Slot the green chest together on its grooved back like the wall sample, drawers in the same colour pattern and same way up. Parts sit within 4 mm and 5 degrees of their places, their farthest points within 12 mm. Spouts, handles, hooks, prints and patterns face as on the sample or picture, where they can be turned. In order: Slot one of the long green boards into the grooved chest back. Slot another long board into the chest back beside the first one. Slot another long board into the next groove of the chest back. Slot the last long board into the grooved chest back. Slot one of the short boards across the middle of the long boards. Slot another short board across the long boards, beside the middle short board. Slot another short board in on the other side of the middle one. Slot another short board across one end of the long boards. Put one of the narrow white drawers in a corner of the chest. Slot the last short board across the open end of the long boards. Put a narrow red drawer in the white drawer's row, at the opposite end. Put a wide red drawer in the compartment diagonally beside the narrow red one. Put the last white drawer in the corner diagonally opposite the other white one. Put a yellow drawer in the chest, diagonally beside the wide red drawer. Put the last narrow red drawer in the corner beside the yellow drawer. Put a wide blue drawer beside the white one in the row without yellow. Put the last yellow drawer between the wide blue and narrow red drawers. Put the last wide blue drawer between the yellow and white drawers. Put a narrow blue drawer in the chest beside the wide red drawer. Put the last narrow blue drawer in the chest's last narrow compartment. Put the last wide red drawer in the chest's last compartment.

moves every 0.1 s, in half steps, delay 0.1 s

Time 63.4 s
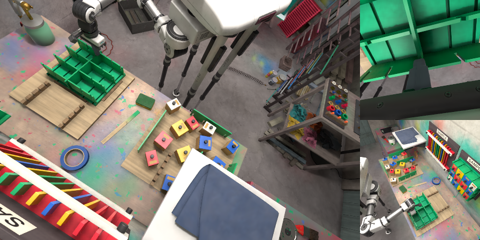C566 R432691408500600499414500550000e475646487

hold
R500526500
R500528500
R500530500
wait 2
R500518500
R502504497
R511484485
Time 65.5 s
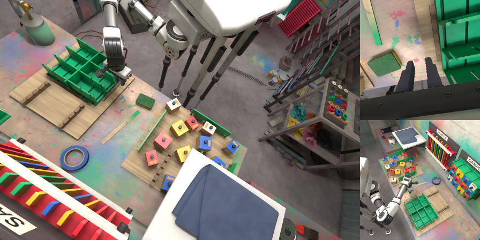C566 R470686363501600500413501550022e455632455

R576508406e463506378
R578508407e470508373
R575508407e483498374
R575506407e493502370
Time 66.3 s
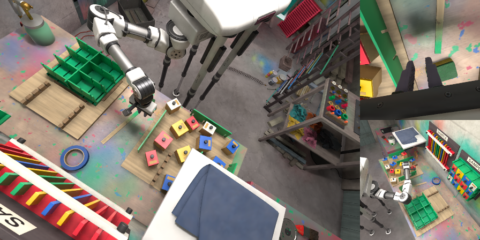C566 R500689327501600500413501550022e447634404

R561506427
R543506446
R527504465
R512502484
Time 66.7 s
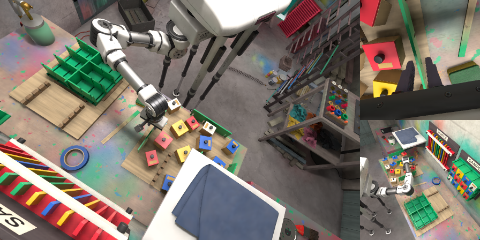C566 R511691314501600501413501550022e453633385

hold
R500500500
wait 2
R499512502
R499524502
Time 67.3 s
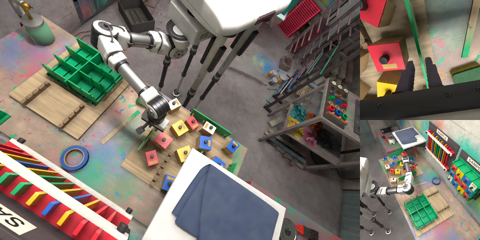C566 R512690312501600500413501550022e455633383

R499542502
R499552502
R499556502
R499554502
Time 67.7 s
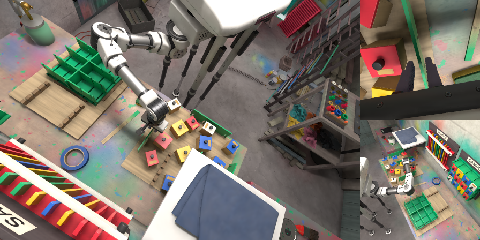C566 R512698313501600500413501550022e454636382

R500544500
R500532500500500500478
R500518500
R500508500
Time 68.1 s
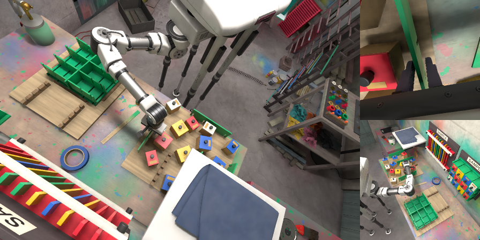C566 R512707313501600500413501550022e453640382

hold
hold
hold
R500488500
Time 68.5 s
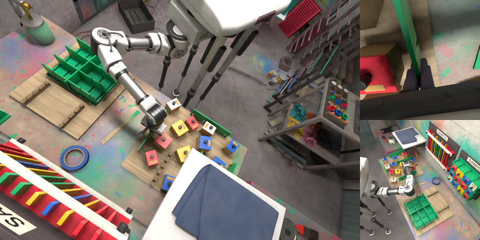C566 R512708313501600500413501550006e453640381

R500476500
R499462502
R494458506
R478464517
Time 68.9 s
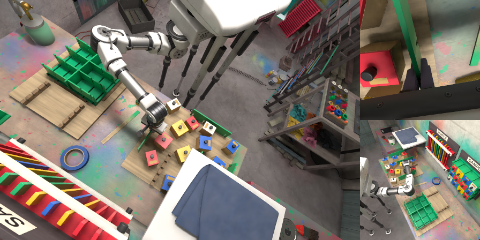C566 R512702313501600500413501550005e453638382

R461472535
R438476554
R423474568e469502600
R414474575
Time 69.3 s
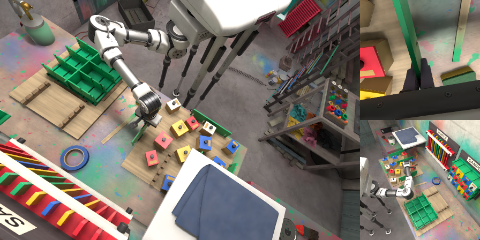C566 R503697321501600500413501550005e450636392

R413474577
R412474578
R414474579
R414476579
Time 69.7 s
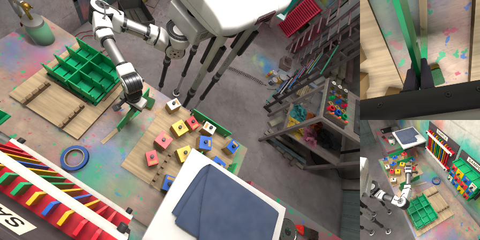C566 R486691336501600499413502550005e445637415

R413476577
R413476577e509520598
R413476577
R413476577
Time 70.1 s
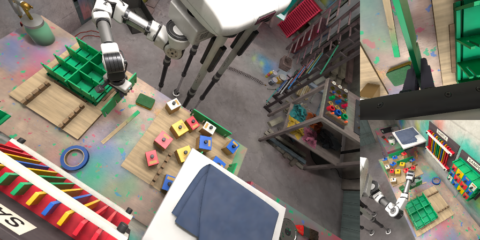C566 R468686351501600499413502550005e446639437

R413476577501500498500
R413476577e537482580
R413478577e539476572
R421482572
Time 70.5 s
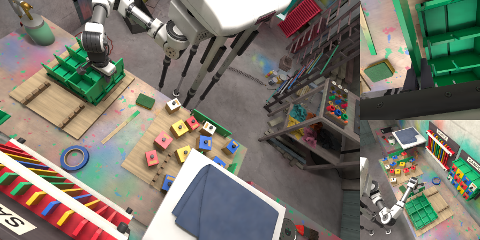C566 R451682366502600499413502550005e451641454

R430488563
R449500544
R470506527
R488506512
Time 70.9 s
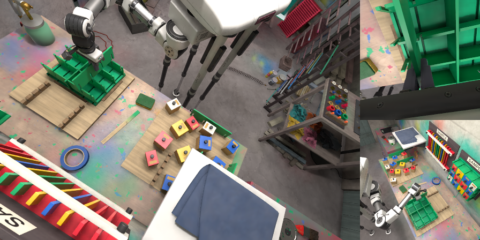C566 R438680377502600499413502550005e457640463

hold
hold
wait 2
R500506500499502502500
R500510500
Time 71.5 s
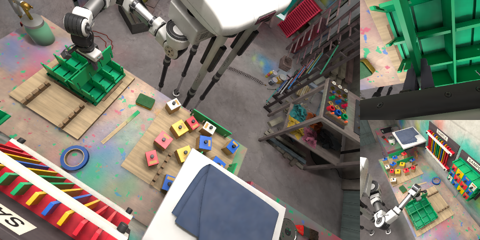C566 R437681378502600499413502550005e457641464

R499514502499502502500
R502514501
R502514501
R500516500
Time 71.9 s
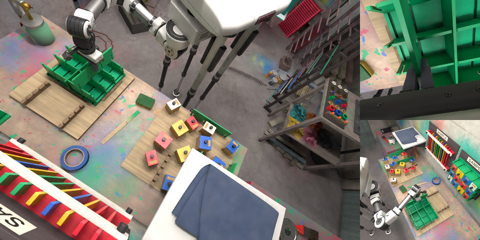C566 R437683378501600499414501551005e457642465

R499524502
R500536500499500502500
R500548500
R498554499497500501500
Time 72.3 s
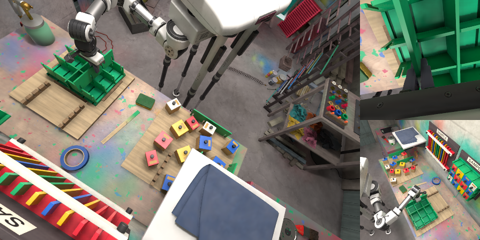C566 R437687378500600499414501551005e457643466

R498556499
R500556500
R498550499
R502546501
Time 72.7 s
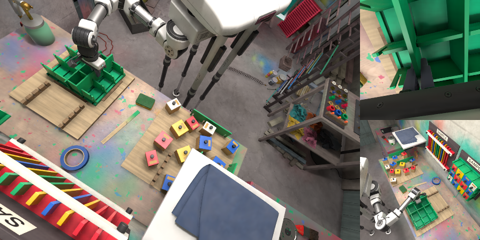C566 R437695378499600496414501550006e457648467

R499538497
R498534496
R498534496
hold
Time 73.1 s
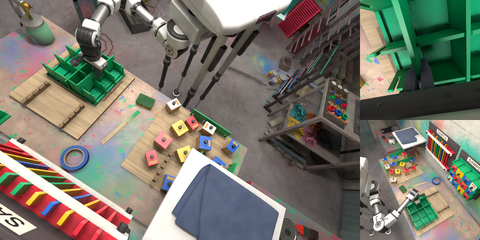C566 R438696379497600494414501550006e458650470

hold
R499520495
R499510495510502494515
R499506495
R499504495
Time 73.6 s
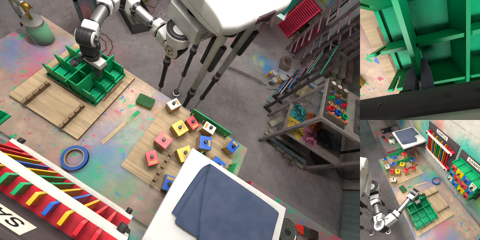C566 R437696379498600495414501550005e458649469

R499504497
R500498500504500498500
hold
R500500500
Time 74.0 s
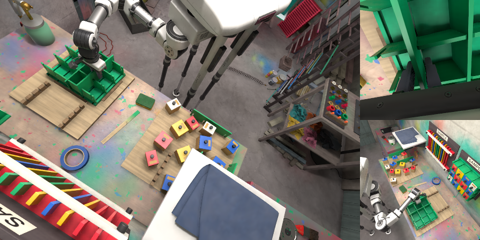C566 R437696378500600498414501551021e457649467

hold
hold
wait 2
R500490500
R500476500
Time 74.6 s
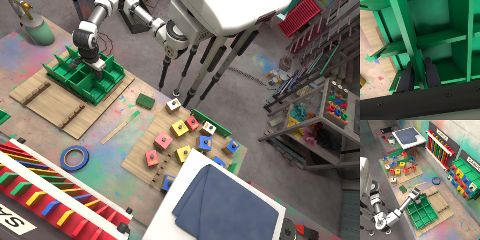C566 R437696378500600498414501551021e457648467

R500456500
R500442500
R500436500
R499442497500500500480
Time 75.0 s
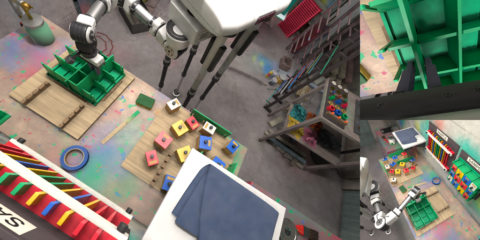C566 R437687378500600498414501551021e457644466

R493460489
R483478474
R471494451
R461500433
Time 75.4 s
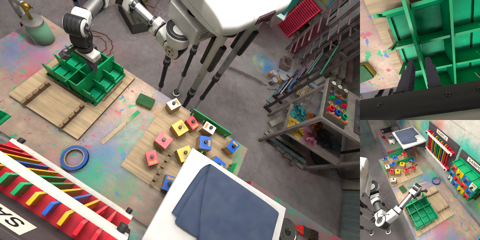C566 R435680375500600498414501551018e456640463

R456502425502498501500
R455500430
R467500446
R479502465
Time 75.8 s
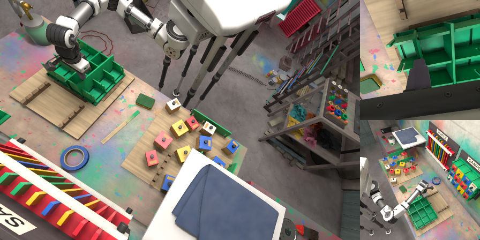C566 R427680361501600500413501550000e450638449

R491510483
R496518495500500500500
R500528500
R500530500e495522504
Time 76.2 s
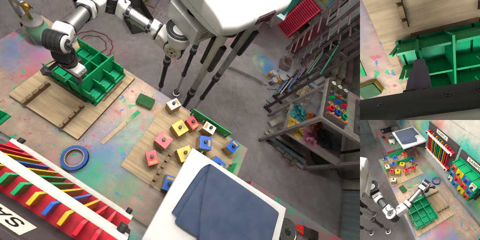C566 R425682357501600499413501550000e448639444

R502538501
R500544500
R501532503
hold
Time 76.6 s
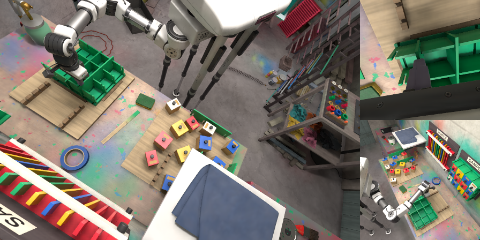C566 R425686357500600498413501550000e448642444

hold
R500506504
R501494505
R506484510
R509476519
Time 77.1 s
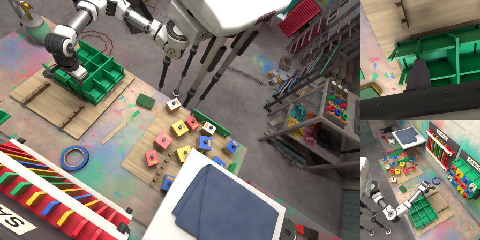C566 R425685357500600499413501550000e448642444

R523480539
R536492561
R551500583
R557500596
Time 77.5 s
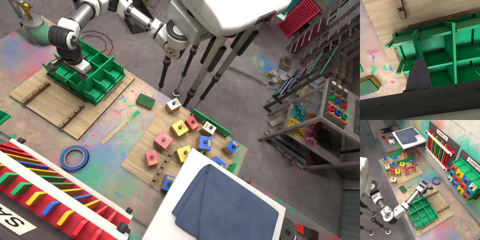C566 R429682364500600499413501550000e451640451

R562500604
R562498604e575484602
R559500597e580480593
R552500586
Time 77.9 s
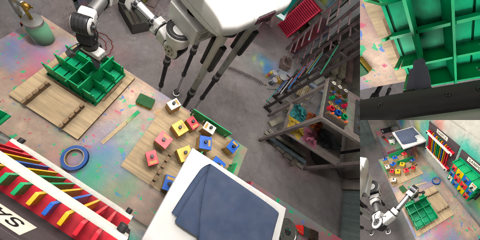C566 R441682384500600499413500550000e462640471

R538500562
R523502539
R510508518
R503518506
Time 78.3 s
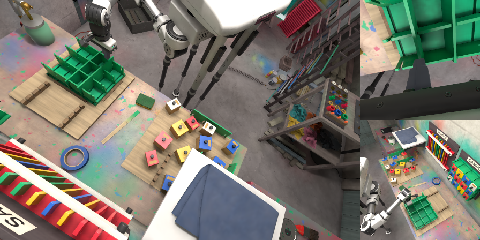C566 R449682397500600499413500550000e473640484

R500528500
R500532500
R500530500
R500524500
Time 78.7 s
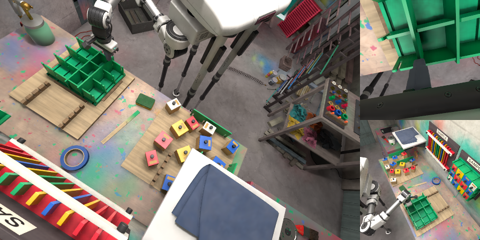C566 R449687398500600499413501550000e474642485

R502518501
R502518501
hold
hold
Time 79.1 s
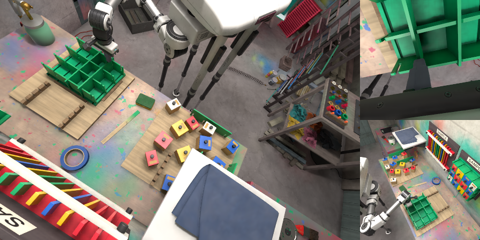C566 R449688398500600499413500550000e474643485

R502500501
R500490500
R495480492
R491476481
R476484458
